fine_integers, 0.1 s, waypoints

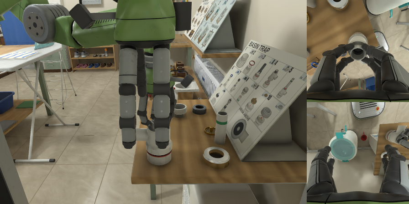R 362 -187 265, 0 0 -100, 14 99 0, 126, tips 18 -74 147, 18 74 147, -18 74 147, -18 -74 147. L 395 38 119, 0 1 -100, -59 -81 -1, 16, tips 19 16 145, 18 -16 145, -18 -16 145, -18 16 145. Base. Camera 348 -464 394, 6 91 -40, 100 -8 -3
36245,-18700,26468,2146,31333,-16,12610,1842,-7383,14668,1842,7366,14673,-1842,7366,14673,-1842,-7365,14673,39454,3772,11891,-29812,9639,-37,1597,1893,1567,14493,1842,-1630,14498,-1842,-1611,14487,-1842,1613,14480,0,0,0

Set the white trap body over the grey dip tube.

36386,-18684,26429,2110,31350,31,12610,1842,-7381,14669,1842,7362,14675,-1842,7362,14675,-1842,-7362,14675,39416,3842,11604,-28692,12593,-39,115,1793,167,13843,1992,620,13448,-1692,590,13437,-1692,-636,13380,74,-95,3
